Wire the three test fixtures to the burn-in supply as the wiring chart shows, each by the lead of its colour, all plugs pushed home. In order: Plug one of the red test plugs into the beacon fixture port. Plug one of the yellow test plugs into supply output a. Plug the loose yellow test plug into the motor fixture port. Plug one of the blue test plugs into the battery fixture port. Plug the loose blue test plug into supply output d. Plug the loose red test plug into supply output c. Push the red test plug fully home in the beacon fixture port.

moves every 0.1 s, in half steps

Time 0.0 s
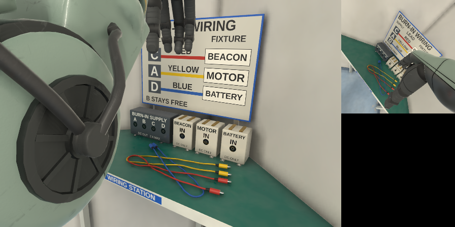C517 R496498354500600500523500597115t519487648i527625649m505626650r484626645e477510277

hold
Rm500498500
Ri497500500m500477498r500488501
Ri495500500m501448482r500451492
Ri493500499m502435455r502429465
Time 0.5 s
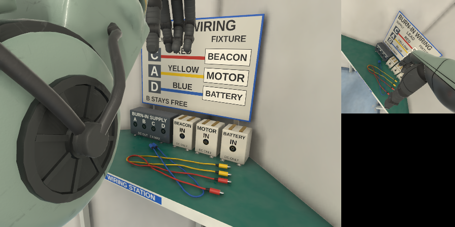C517 R496498354500600500523500597100t519487648i524625649m506587641r483594644e477510277

Rm502452449r503438437
Rm502478463r503470443
Rm501495485
Rm501498492r500500491
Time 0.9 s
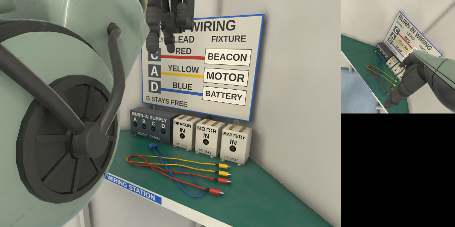C517 R496498354500600500523500597081t520487647i520621650m508553595r486548581e477510277

Ri499500500m500500494r500500498
R508506503500514502500t500503501i500497500
R521516507500534502500t500507501i500494500m500500498
R536540514502556504500t500510501i500491500
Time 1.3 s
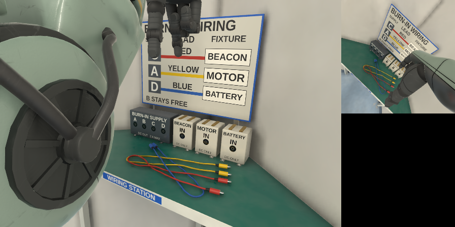C517 R499500356498600500540500592073t520492649i520615650m508553590r486548580e476510276

R547570518505576505500t500511501i500491500
R551588520504584503500t500511500i500490500
R549594520504580501500t500511500i500489498
R545594519506576501500t500510500i500489492
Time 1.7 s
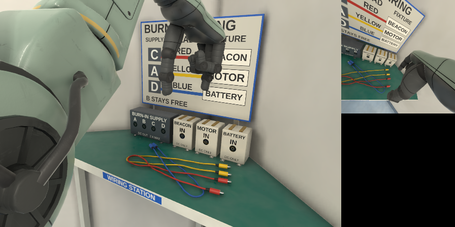C517 R510520360495600505585501552052t520506649i520602649m508552590r486548580e472513271

R542592517506572501500t500508497i501489486
R540590517506570499500t500509491i502491483
R538586517506566497500t501510485i502491488
R536580518506562497500t502510482i502491494
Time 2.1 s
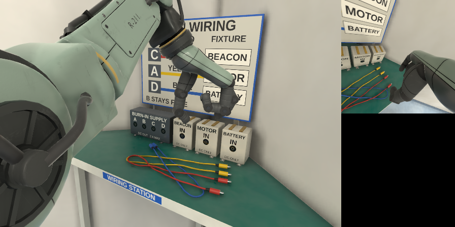C517 R519539364499599510600501503033t521518638i522588631m508552590r486548580e471513273

R534576516506562497500t502509488i502490499
R532566514506556497500t501509494i501495500
R528556513506548497500t500510499i500495500
R526548513504544498500i500496500
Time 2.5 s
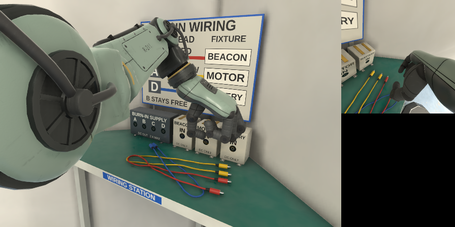C517 R527553367505599513593500463018t522530629i523580631m508552590r486548580e473507282

R524546513504544498500t500505500i500497500
R524540511504542498500t500501500
R524530511504538499500t500501500
R517516508502528500500t500502500
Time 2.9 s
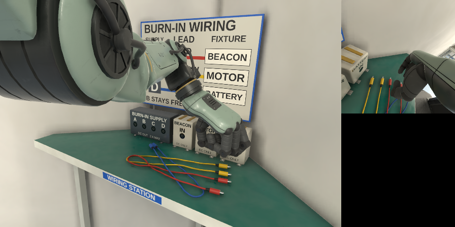C517 R532561370511599513577500436013t522533629i523578631m508552589r486548580e477498294

Rt501501499i501497499m500500499r500500499
R500500498500502500500t500501500i500499500m499500500r500501500
Rt500501500m500500501
Rt500501500m500500501
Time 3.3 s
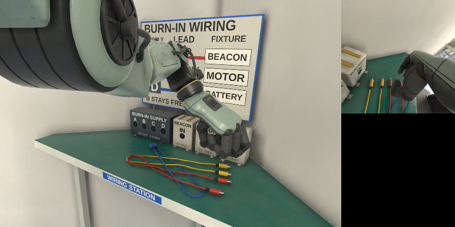C517 R532562370511598513575500434011t522534629i523577631m508552590r486549580e478496297

R502500500i500501500
R502500498r500499500
R501500496 B502500502
R499500494 B503500503
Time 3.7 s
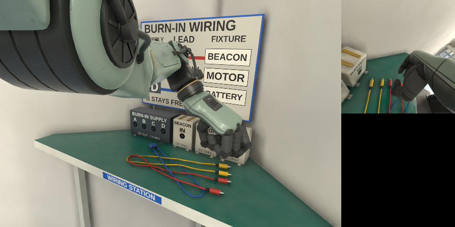C517 R532562370511598513575500434011t522535629i524578631m508552590r486548580e478497297

R501500492 B504500504
R503500490500502500500 B504500504
R505500487 B505500505
R506500485500502500500 B506500506
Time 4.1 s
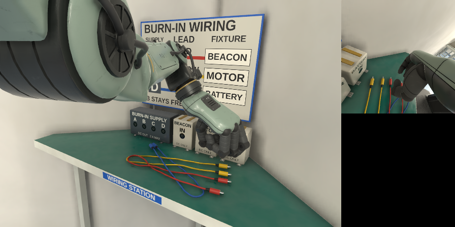C517 R531562370511598513576500435011t522535629i524578631m508552590r486548580e477498297

R508500481 B507500507
R508500479500502500500 B508500507
R510500477 B509500508
R514500475500504500500 B509500508
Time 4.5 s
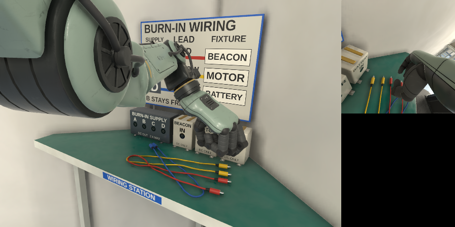C517 R531562371511598514576501435011t522535629i524578631m508552590r486548580e476501296

R514502473 B510500509
R514500471500504500500 B510500510
R514500469 B511500511
R516500467498504498500 B512500511
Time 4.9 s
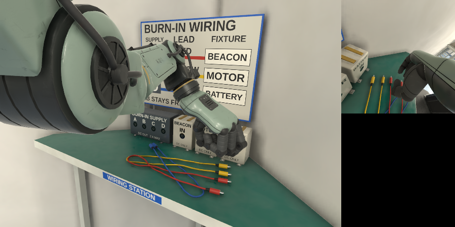C517 R530561371511598514576501436011t522535629i524578631m508552590r486548580e476505296

R518500465498504498500 B513500512
R518502465500504500500 B513500512
R520502461500506500500 B514500513
R521500459500506500500 B514500513
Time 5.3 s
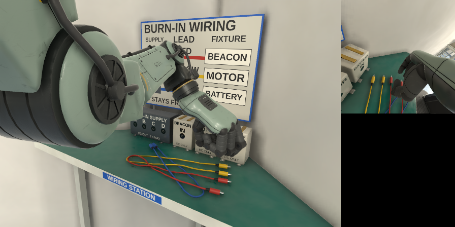C517 R530562371511598514576500436011t522535629i524578631m508552590r486548580e475508297

R521500460500504500500 B515500514
R521500458500506500500 B515500514
R522500456498506500500 B515500515
R524500454498506498500 B516500515
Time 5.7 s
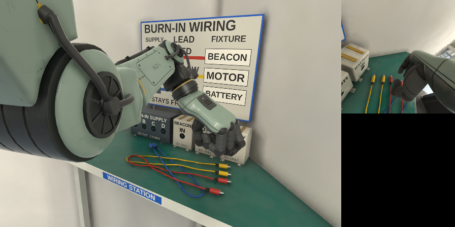C517 R529562371511599513577500436011t522535629i524578631m508552590r486548580e473512297

R525500453500506498500 B516500515
R525500455500506500500 B516500516
R526500453500506500500 B517500516
R525500451500506500500 B517500516
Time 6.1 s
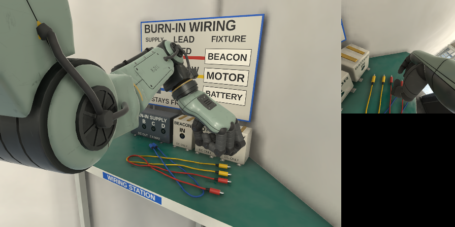C517 R529562371511598514577501436011t522535629i524578631m508552590r486548580e472515298

R525502452498506500500 B517500516
R528500450498506500500 B517500516
R529500450500506498500 B517500516
R527502451500508498500 B517500516
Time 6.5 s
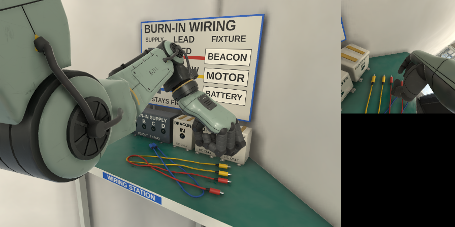C517 R530562371511598514577500436011t522535629i524578631m508552590r486548580e470517299

R526500453500508500500 B517500516
R526500453498506500500 B517500516
R527500451498506500500 B517500516
R526500451500506500500 B517500516
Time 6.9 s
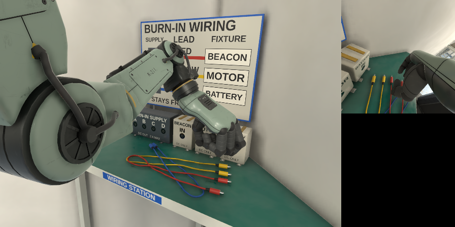C517 R530562372511599514577501436011t522535629i524578631m508552590r486548580e468519301

R526500454500506500500 B516500515
R527500452498506500500 B516500515
R527500454498506498500 B516500515
R523500456500506498500 B515500515
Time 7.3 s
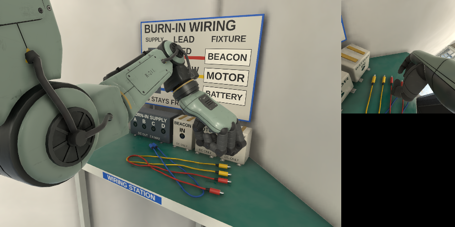C517 R530562372511598513577500436011t522535629i524578631m508552590r486548580e465520302

R523500458500506500500 B514500514
R524500456500506500500 B514500513
R524500459499506498500 B514500513
R524500461499506498500 B514500512
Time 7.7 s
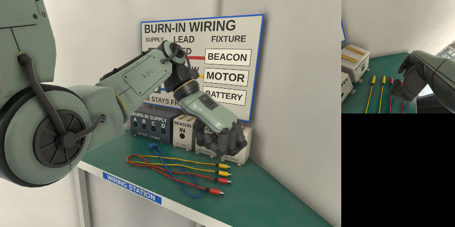C517 R530562372511598514577500436011t522535629i524578631m508552590r486548580e462521303

R522500462500506500500 B513500512
R520500464500506500500 B512500511
R518500466498506499500 B512500511
R518500466498504499500 B511500510
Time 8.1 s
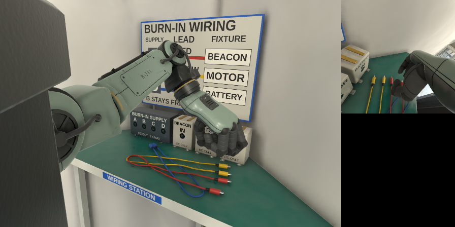C517 R531562371511599513576500436011t522535629i524578631m508552590r486548580e459522305

R517500470500504500500 B510500509
R517500472501504498500 B509500508
R517498474501504498500 B509500508
R514500475500504500500 B508500508
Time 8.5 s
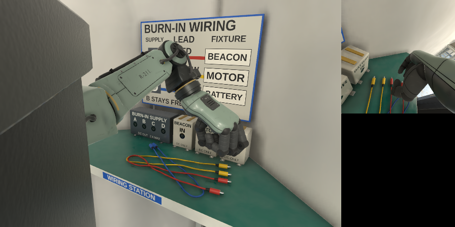C517 R531562371511598514576501435011t522535629i524578631m508552590r486548580e457522306

R512500477498504499500 B507500507
R511500479498504499500 B506500505
R512500483 B506500504
R510500484500502500500 B505500504
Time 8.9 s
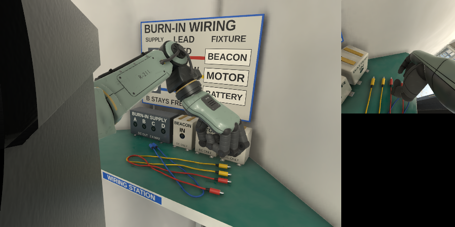C517 R532562371511599513576500435011t522535629i524578631m508552590r486548580e455522308

R508500488 B504500504
R505500491500502500500 B503500503
R505500493
R505500493500502500500
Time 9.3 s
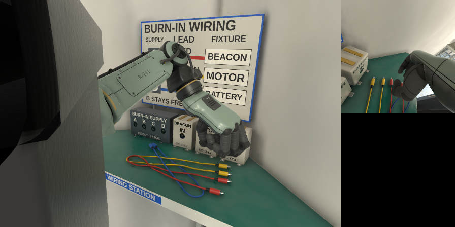C517 R532562371511599513576500435011t522535629i524578631m508552590r486548580e455522308

R504500495
R503498497
hold
R500500500
hold
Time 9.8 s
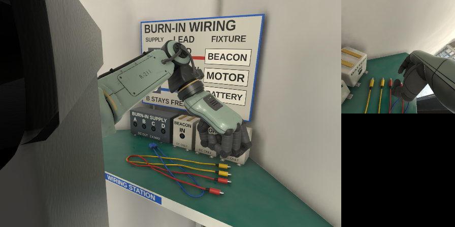C517 R533562370511599513575500434011t522535629i524578631m508552590r486548580e455522308

hold
hold
hold
R500502500e499492497
Re499482497
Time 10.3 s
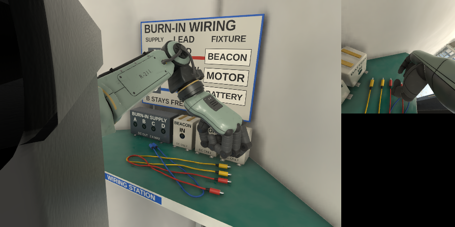C517 R533562370511599513575500434011t522535629i524578631m508552590r486548580e455522308

Re497476497
Re498472495
Re498466495
Re497462497
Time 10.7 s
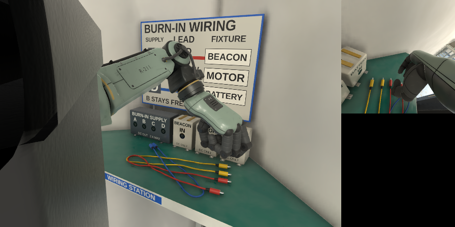C517 R533562370511599513575500434011t522535629i524578631m508552590r486548580e454515308

Re497460497
Re499460497
Re499462497
Re500464500
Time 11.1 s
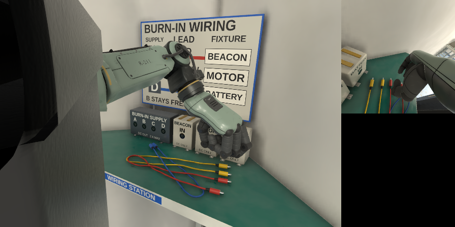C517 R533562370511599513575500434011t522535629i524578631m508552590r486548580e454507307

Re500466500
R500498500e500470500
Re500476500
Re500482500
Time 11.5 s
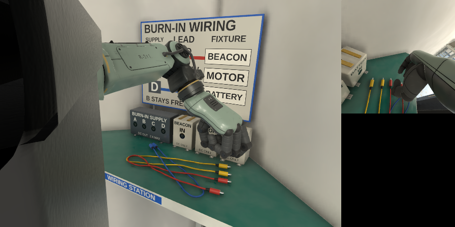C517 R533562370511599513575500434011t522535629i524578631m508552590r486548580e454500307

R500498500
hold
hold
hold
R496502501500518500500
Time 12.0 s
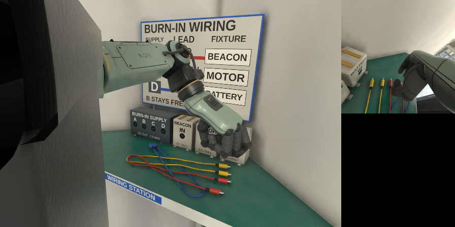C517 R533562370511599513575500434011t522535629i524578631m508552590r486548580e454499307

R492508499500536500500
R489522500500554500500
R487532502500568500500
R486538503497574501500
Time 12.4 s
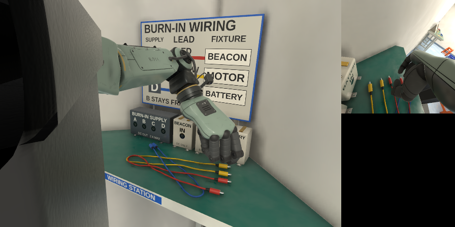C517 R530566370516598508544501410011t522535629i524578631m508552590r486548580e460498318

R489538502497570501500
R491528501499554502500
R492516499499536502500
R496506499499520502500
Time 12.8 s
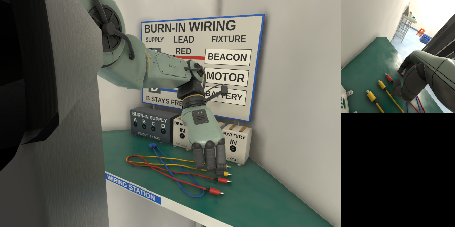C517 R528573370518598500504500400011t522535629i524578631m508552590r486548580e468494330

hold
hold
hold
R513506500
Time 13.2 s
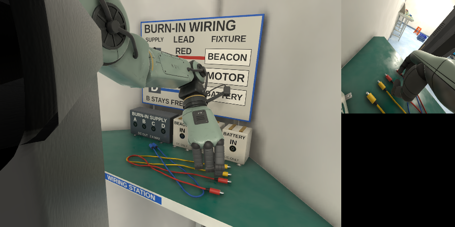C517 R528573369517599500501500400011t522535629i524578631m508552590r486548580e469493331

R523514502
R521522501
R515526501500502500500
R506526500
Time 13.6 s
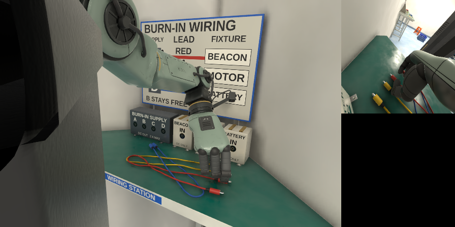C517 R532578370517599499500499400011t522535629i524578631m508552590r486548580e473491335

R501522498
R500514489
R500508481
R499506480
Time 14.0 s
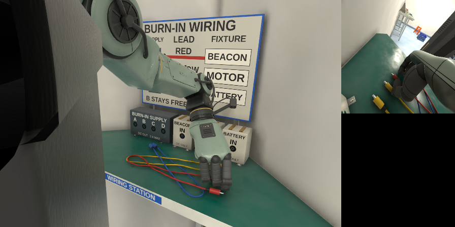C517 R533581367517599499500499400011t522535629i524578631m508552590r486548580e473491334

R499504485
R499506491
R499510496
hold
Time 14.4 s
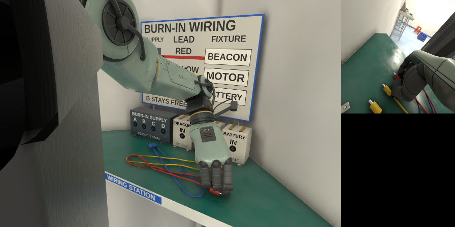C517 R533583365517599500500500400011t522535629i524578631m508552590r486548580e473492333

hold
R501504498500500500500
hold
hold
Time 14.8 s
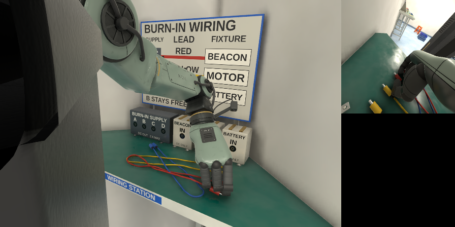C517 R533583365517599500500500400011t522535628i524578630m508552590r486548580e472492332

Ri499500500
hold
Rt500499501
R498502499t500503500i500497500
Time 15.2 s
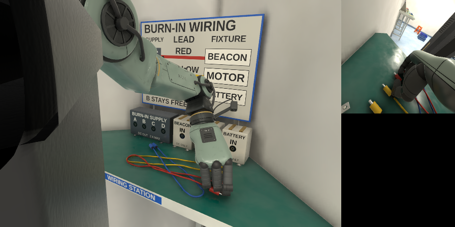C517 R533583365517599500500500400011t522535628i523578630m508552590r486548580e472492332

R494498500t500505500i500495500
R492500499
R496502501t500503500i501495500
R499504502i501495500
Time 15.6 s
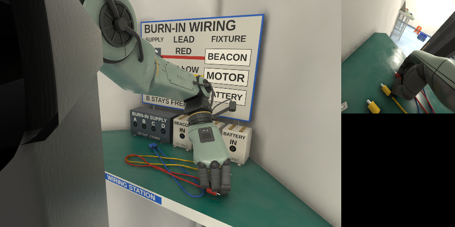C517 R532583365517599500500500400004t522539628i524573631m508552590r486548580e472492332

Ri501495500
R500502500t500501500i500495500
Rt500501499i500496498m500500499r500500499
Rt501511495i502489494m500500497r500501497
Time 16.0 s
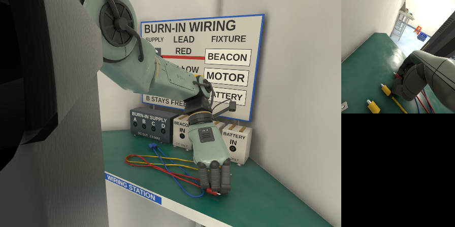C517 R532583365517599500500500400002t522540628i524569631m508552590r486548580e472492332

Rt503519489i504483488m500499496r500500496
Rt503520489i504483489m500500496
Rt503520490i504481489m500500496r500500497
Rt502516493i503484492m500500496r500500497
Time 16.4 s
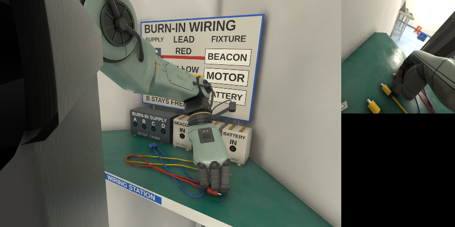C517 R532583365517599500500500400000t522543626i525566629m508552585r486548576e472492332

R500500500t502512495i503487494m500500496r500500497
R500500500t502509496i502491495m500500496r500501497
R500498500t502512495i502489494m500500496r500501497
R500494500t502511495i501489494m500500496r500501497
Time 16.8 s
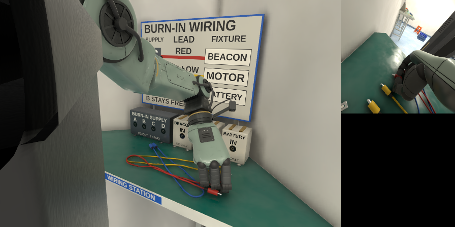C517 R532583365517599500500500400000t522543627i526566630m508552580r486549572e472492332

R500486500t502508496i500492495m500500497r500501497
R500476500m500501497r500501497
R501470498r500501498
R501470498m500502499r500502498
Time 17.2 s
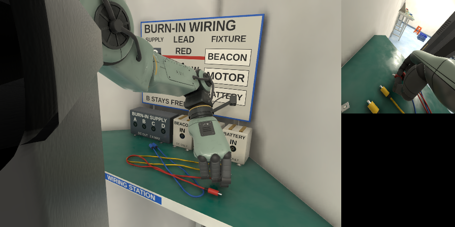C517 R532578365517599500500500400000t522543627i525566630m508553576r486550568e470493330

R500476500
R500484500
R500492500
hold
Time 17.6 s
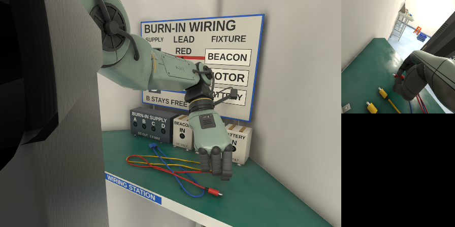C517 R532574365517599500500500400000t522543627i525566630m508554576r486552567e470494329

hold
R498516516500490500500
R497532531500482500500
R498534529500482500500t502510496i502491495
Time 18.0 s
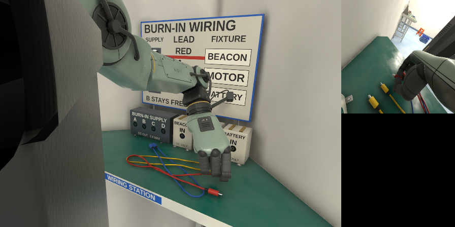C517 R531577368517599501507500400000t522543627i525566630m508554576r486552567e470493331

R501528522500488500500t502512494i502489493
R500518511500494500500t503515493i503487492
R499510502t503517491i504485490
Rt502516492i503485491
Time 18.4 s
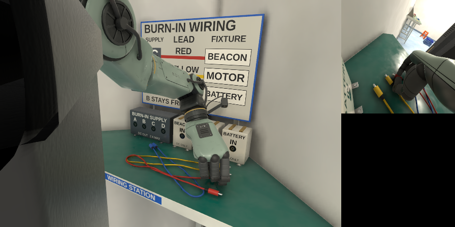C517 R531582371517599501513499401000t523543627i525566630m508554576r486552567e471492334

R500502500t502513494i503487493m500500499r500500499
Rt501509496i502490495
Ri502489495
Rt501510496r500500501
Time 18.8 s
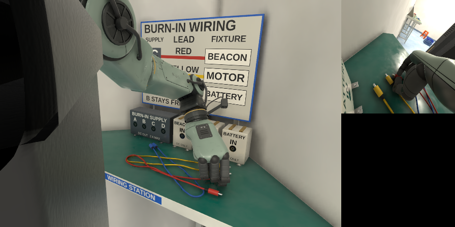C517 R532582371517599502513499401000t522543628i525566631m508554575r486552566e471492334

hold
hold
hold
hold
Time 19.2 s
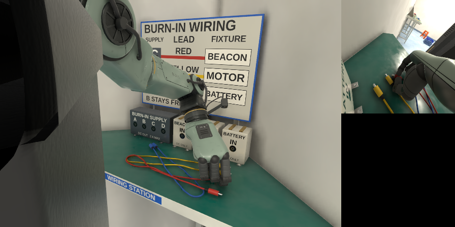C517 R531582371517599502513499401000t522543628i526566631m508554575r486552567e471492334

hold
hold
hold
R500498500i501491494m500499502r500499501
